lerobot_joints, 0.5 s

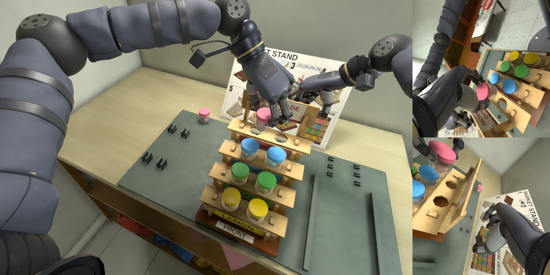R joints 90 21 -82 57 110 -68 -43, 661 -60 999, 0 0 -100, 26 97 0, 26, tips 16 19 107, 16 75 108, 6 43 74, -10 40 66, -21 39 60. L joints 105 34 -95 89 -47 67 100, 520 38 1069, 25 -16 -95, 55 83 1, 39, tips 15 -19 124, 24 -73 125, 6 -73 125, -10 -43 56, -22 -42 51. Torso joints 661. Base. Head 22 46. Camera 125 30 1373, 64 26 -72, 38 -93 0
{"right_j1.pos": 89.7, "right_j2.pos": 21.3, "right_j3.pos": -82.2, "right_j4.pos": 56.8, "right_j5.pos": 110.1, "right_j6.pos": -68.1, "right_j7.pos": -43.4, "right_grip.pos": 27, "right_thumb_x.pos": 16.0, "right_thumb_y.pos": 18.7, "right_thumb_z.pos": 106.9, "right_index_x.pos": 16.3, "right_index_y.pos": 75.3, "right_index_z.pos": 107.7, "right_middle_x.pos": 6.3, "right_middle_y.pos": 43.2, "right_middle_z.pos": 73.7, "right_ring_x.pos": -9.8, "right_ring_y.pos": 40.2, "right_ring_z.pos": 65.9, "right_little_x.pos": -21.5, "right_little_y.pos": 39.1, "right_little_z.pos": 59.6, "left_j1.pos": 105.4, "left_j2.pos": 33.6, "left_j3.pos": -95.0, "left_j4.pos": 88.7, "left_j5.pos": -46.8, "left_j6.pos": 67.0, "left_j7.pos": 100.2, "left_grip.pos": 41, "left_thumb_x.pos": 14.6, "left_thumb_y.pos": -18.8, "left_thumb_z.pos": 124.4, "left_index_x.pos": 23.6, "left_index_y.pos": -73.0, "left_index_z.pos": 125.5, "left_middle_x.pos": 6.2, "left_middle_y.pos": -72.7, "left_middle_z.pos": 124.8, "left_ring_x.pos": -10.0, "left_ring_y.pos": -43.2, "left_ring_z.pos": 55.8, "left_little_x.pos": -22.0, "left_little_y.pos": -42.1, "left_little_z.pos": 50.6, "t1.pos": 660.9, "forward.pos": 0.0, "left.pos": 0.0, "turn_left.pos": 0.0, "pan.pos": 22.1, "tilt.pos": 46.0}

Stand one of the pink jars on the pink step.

{"right_j1.pos": 89.7, "right_j2.pos": 21.3, "right_j3.pos": -82.2, "right_j4.pos": 56.8, "right_j5.pos": 110.1, "right_j6.pos": -68.1, "right_j7.pos": -43.3, "right_grip.pos": 27, "right_thumb_x.pos": 16.0, "right_thumb_y.pos": 18.8, "right_thumb_z.pos": 106.9, "right_index_x.pos": 15.9, "right_index_y.pos": 75.0, "right_index_z.pos": 107.6, "right_middle_x.pos": 6.3, "right_middle_y.pos": 43.2, "right_middle_z.pos": 73.8, "right_ring_x.pos": -9.8, "right_ring_y.pos": 40.1, "right_ring_z.pos": 66.0, "right_little_x.pos": -21.3, "right_little_y.pos": 39.1, "right_little_z.pos": 59.9, "left_j1.pos": 102.0, "left_j2.pos": 24.3, "left_j3.pos": -95.6, "left_j4.pos": 80.2, "left_j5.pos": -48.3, "left_j6.pos": 64.2, "left_j7.pos": 99.1, "left_grip.pos": 25, "left_thumb_x.pos": 15.2, "left_thumb_y.pos": -29.7, "left_thumb_z.pos": 122.6, "left_index_x.pos": 22.9, "left_index_y.pos": -67.4, "left_index_z.pos": 124.5, "left_middle_x.pos": 6.2, "left_middle_y.pos": -67.8, "left_middle_z.pos": 123.4, "left_ring_x.pos": -10.2, "left_ring_y.pos": -43.5, "left_ring_z.pos": 55.7, "left_little_x.pos": -21.6, "left_little_y.pos": -42.1, "left_little_z.pos": 50.5, "t1.pos": 660.9, "forward.pos": 0.0, "left.pos": 0.0, "turn_left.pos": 0.0, "pan.pos": 22.0, "tilt.pos": 46.0}
